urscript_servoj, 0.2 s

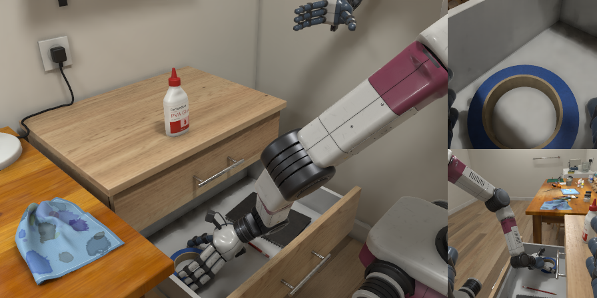R joints 132 20 14 86 53 -84 -53, 563 -72 531, -26 96 -9, 96 27 1, 126, tips 0 -75 145, 23 74 147, 0 74 147, -23 74 147. L joints 53 35 76 64 -3 70 41, 552 445 36, 54 64 -55, 69 -71 -15, 126, tips 0 76 145, 23 -74 146, 0 -74 146, -23 -74 146. Torso joints 140. Camera -9 906 800, 59 -62 -52, -72 -70 0
servoj([2.2960, 0.3448, 0.2466, 1.4958, 0.9314, -1.4576, -0.9203]) # right
rq_move(0) # right
set_thumb([0.000, -0.075, 0.145]) # right
set_index([0.023, 0.074, 0.147]) # right
set_middle([0.000, 0.074, 0.147]) # right
set_ring([-0.023, 0.074, 0.147]) # right
servoj([0.9291, 0.6129, 1.3342, 1.1146, -0.0537, 1.2155, 0.7153]) # left
rq_move(0) # left
set_thumb([0.000, 0.076, 0.145]) # left
set_index([0.023, -0.074, 0.146]) # left
set_middle([0.000, -0.074, 0.146]) # left
set_ring([-0.023, -0.074, 0.146]) # left
set_torso([0.140])

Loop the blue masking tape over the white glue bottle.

servoj([0.9227, 0.5933, 1.3322, 1.0669, -0.0530, 1.1865, 0.7227]) # left
set_thumb([0.000, 0.075, 0.145]) # left
